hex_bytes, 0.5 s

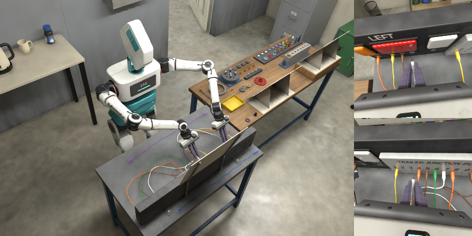R 204 1641 1167, 43 86 -29, -78 19 -60, 10. L 409 1642 1309, 33 87 -38, -75 0 -66, 10. Base. Camera 1716, 3 74 68, 100 -4 0

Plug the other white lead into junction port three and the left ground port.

8977869478298117C2FFF8A77F69347D1809841FFF800800800
